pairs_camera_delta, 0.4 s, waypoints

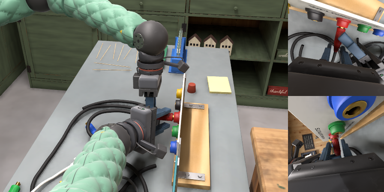R 57 60 902, 62 -22 75, -5 95 31, 33. L 19 49 917, 1 93 37, -15 37 -92, 29. Camera 625, 0 -84 -55

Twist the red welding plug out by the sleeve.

R: position x=+4 y=-3 z=+6 rotation rx=+0.1 ry=+0.0 rz=-0.1 | L: position x=+0 y=+0 z=+0
